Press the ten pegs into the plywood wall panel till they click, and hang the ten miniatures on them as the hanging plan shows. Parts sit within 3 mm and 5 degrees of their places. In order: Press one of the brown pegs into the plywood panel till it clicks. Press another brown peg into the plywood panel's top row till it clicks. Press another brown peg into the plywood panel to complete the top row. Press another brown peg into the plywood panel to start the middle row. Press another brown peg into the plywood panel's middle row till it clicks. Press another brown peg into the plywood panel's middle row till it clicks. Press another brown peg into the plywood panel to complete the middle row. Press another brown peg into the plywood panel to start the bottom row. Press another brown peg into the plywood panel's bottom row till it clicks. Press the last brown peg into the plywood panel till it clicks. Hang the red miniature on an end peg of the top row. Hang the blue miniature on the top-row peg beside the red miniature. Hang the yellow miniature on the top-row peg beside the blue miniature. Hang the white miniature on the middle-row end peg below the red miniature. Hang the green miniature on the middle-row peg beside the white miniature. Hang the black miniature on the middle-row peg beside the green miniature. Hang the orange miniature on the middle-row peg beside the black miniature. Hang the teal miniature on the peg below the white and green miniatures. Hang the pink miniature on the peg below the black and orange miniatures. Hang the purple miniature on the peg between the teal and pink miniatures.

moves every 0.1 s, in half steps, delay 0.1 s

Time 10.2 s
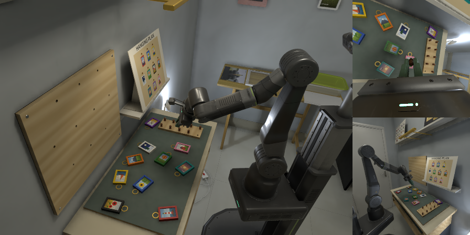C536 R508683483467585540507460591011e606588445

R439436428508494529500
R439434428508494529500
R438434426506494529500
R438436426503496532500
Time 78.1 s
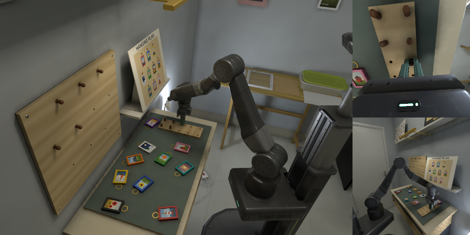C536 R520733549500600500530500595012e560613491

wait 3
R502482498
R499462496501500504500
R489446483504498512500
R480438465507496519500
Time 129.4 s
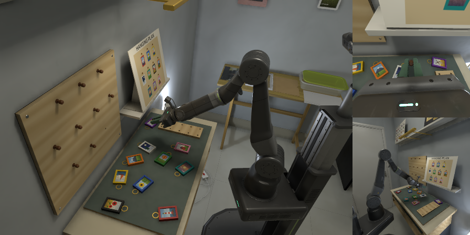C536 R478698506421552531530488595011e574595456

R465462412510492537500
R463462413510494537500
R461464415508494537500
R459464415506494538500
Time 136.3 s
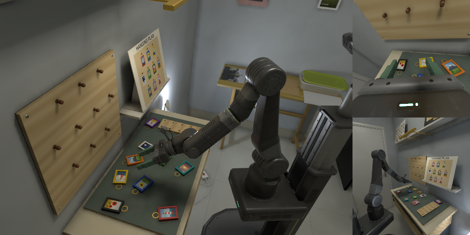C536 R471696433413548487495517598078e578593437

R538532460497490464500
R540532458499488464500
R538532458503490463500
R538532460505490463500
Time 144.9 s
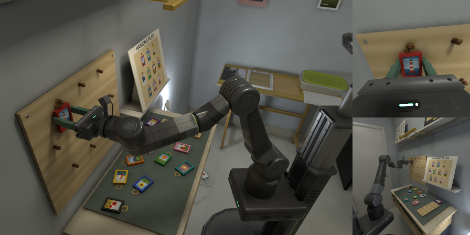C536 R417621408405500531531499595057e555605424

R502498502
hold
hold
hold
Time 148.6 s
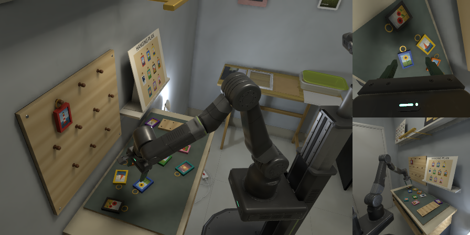C536 R468712431482597515431477568077e556604428

R523570517485486478500
R516558512485490484500
R511546508490492489500
R507530503495496495500
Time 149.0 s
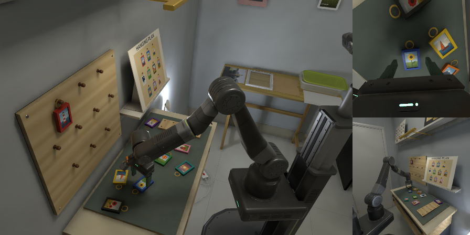C536 R472727435497600502422497562077e546610431

R502516502
R502506500
R502502500
hold
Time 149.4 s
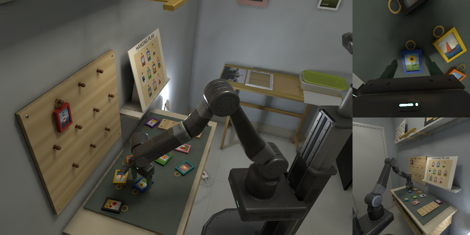C536 R473732435500600500420500561077e543613432

hold
R498512500
R496524501
R498524500
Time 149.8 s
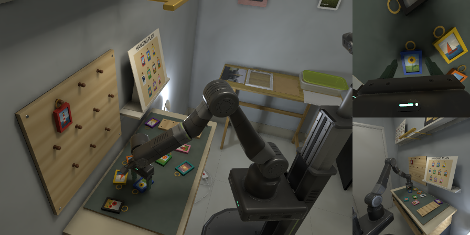C536 R472734435500600500421500561077e542613432

R502512502
R502504502
hold
hold
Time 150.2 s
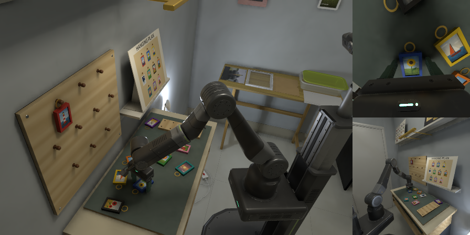C536 R472737435500600500421500561077e540615431

R502498500500500500460
R502498500500500500460
R502500500500500500460
R502500500500500500460
R502500500500500500490
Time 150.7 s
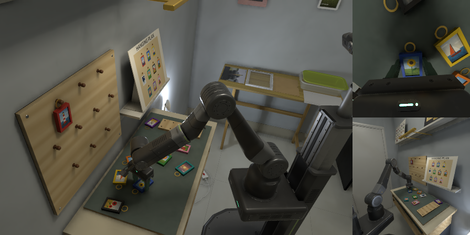C536 R472737435500600500421500561057e540615431

R502498500500500500490
R502498500500500500490
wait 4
R500480500502502502500
R500460500505504503500
R498444498510506511500
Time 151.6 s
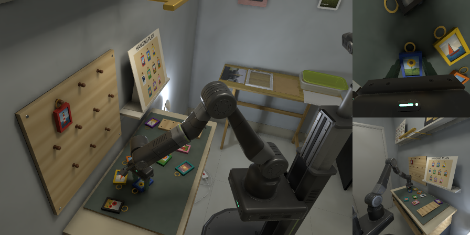C536 R472734435499600501421499562057e541614431

R494434499515510516500
R490424498517514522500
R485418496518518528500
R485420496519520530500
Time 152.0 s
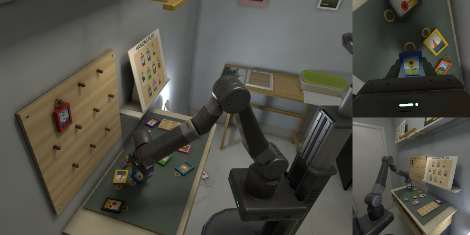C536 R470720435487598512428482567057e550608430

R483422496517520530500
R483424496513518530500
R484426498511518533500
R486430498509518533500
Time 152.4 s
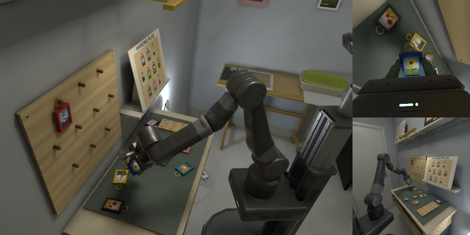C536 R466703434468591526445460573057e561601428

R483430496507518533500
R483430496503516534500
R484432498501516536500
R486434500499514536500
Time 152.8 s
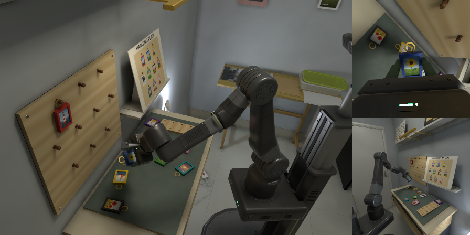C536 R462688433451580535466446577057e568598429

R484434498497514537500
R484434498495514537500
R483434496493512535500
R483434496491510536500
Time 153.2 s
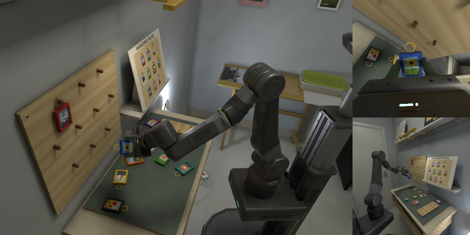C536 R458675433435565539490442581057e574595430

R484434498489508536500
R484434500487508536500
R482434499487508536500
R480434499485506537500
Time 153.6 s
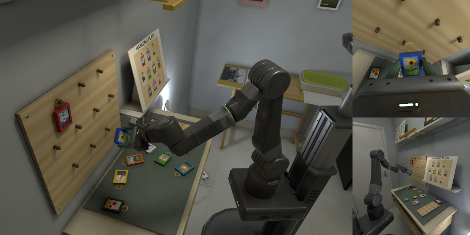C536 R455661432423550539510449585057e578593432

R480432499485504537500
R480430499483502535500
R478430499483502535500
R476430500483500535500
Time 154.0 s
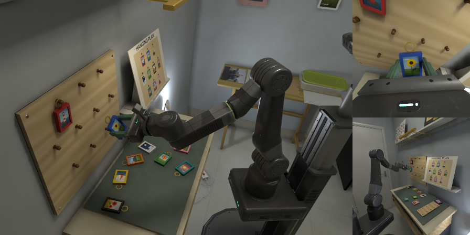C536 R450646431413533537524464590057e580593434

R476428500483498535500
R472426500481498535500
R468424501481498533500
R466430503482496531500
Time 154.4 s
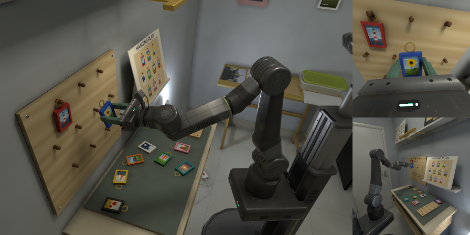C536 R443631431407515533531483594057e580592436

R466438503486496526500
R467454507489496522500
R467470507492498515500
R475484508
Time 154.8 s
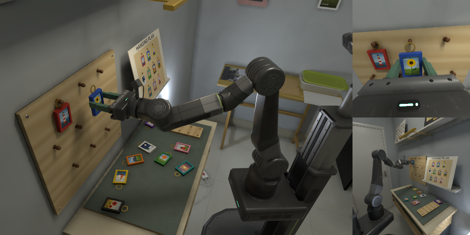C536 R436620432405502530530498595057e576594438

R486494504
R496496503500500502500
hold
hold
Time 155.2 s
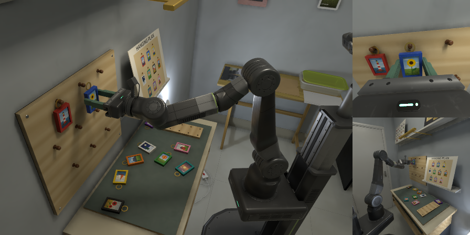C536 R432619433405500530530500595057e573595438

hold
R491500505
R479500509
R473500510
R477500508
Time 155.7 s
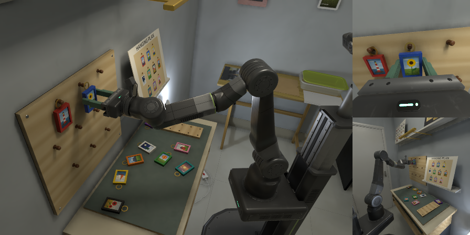C536 R430619434405500530530500595057e571596438

R485500506
R492502503
R498502502
R502506500
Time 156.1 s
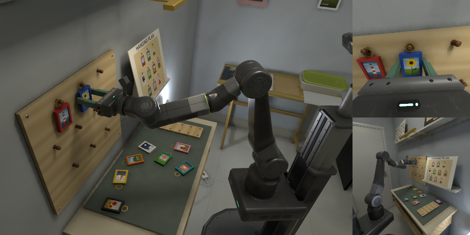C536 R426620435405500530530500595057e567597438

hold
R502502500500500500517
hold
hold
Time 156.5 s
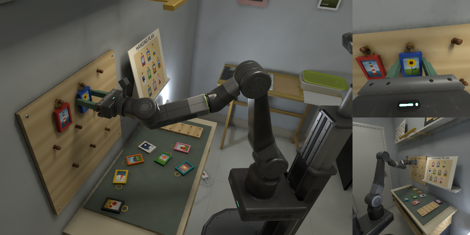C536 R425621435405500530530500595057e567597438

hold
hold
hold
R521498495500500500503
R539504490498502500500
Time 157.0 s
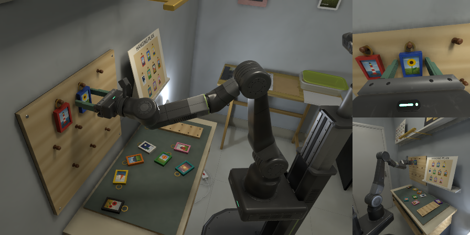C536 R425621435405500530530500595074e567597438

R549524491491504493500
R546550495484508486500
R540572500479512483500
R533586503475516480500
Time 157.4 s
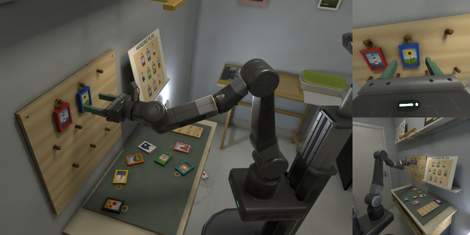C536 R434626433406506533533504594077e573595437

R525590506475518480500
R521586507475520480500
R517582508475522480500
R517578508477522479500
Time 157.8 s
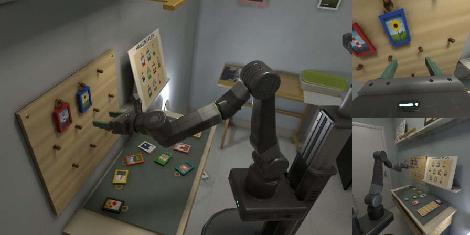C536 R439645434413526541546515588077e571596434

R515576508477522479500
R513572508475522482500
R511570508475522482500
R511568508477522481500
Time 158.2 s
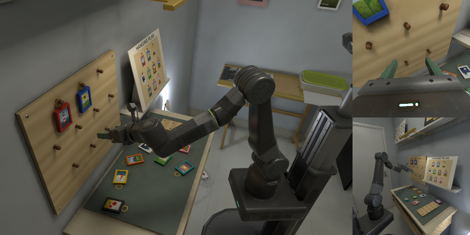C536 R442662436425546548562522575077e566598430

R511566508477522481500
R511564508475522482500
R511562508475522482500
R509562507475520482500
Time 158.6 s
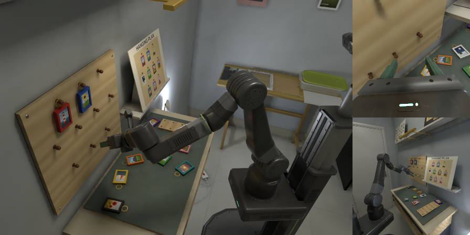C536 R444676438441564549576525560077e560602427

R507564507475520482500
R507562509475520482500
R509560509475520482500
R509562507473520482500
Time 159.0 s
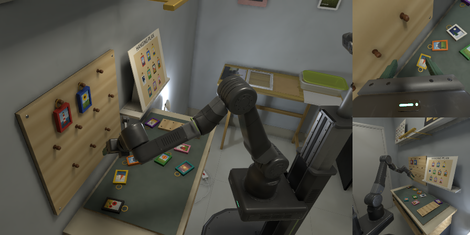C536 R445690439458580543587523543077e553606426

R507562507473520482500
R507562509473520482500
R507564507473518482500
R507564507471518482500
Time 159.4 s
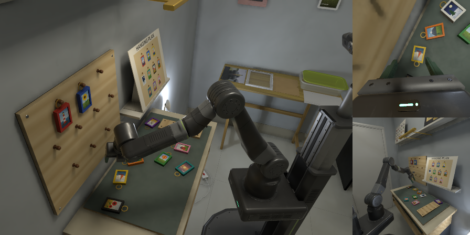C536 R447704440475592531595517525077e545612428

R505566507471518482500
R505568509473516482500
R505566507475514483500
R505558505478514487500
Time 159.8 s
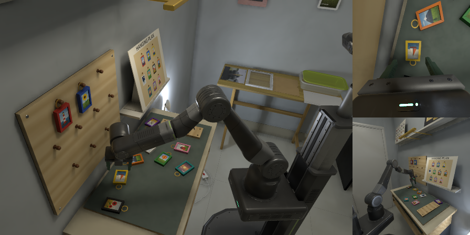C536 R448719442491599514599508510077e536619432

R505546503482510491500
R504536501487506494500
R504526501493504495500
R502516502
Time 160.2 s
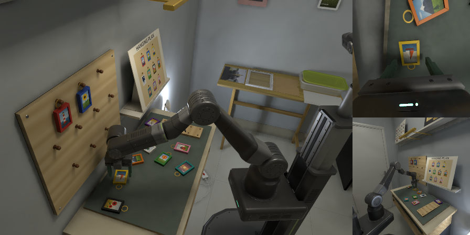C536 R448730443499600501600501502077e529626435

hold
hold
hold
hold
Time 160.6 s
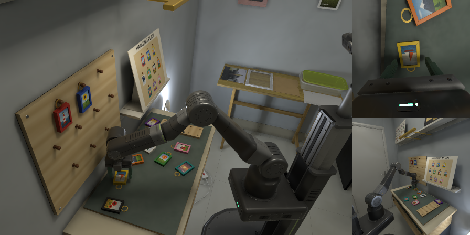C536 R448732443500600500600500501077e528627435

R498504498500500502500
R494508499
R496516499
R500518500
R502516500
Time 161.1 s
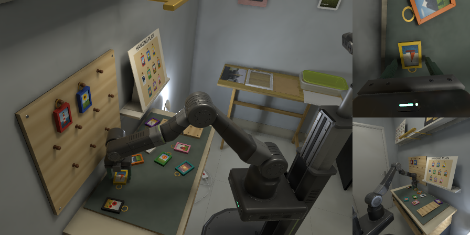C536 R447734443500600500600500501077e527628435

R502510500
hold
hold
R502498500500500500460
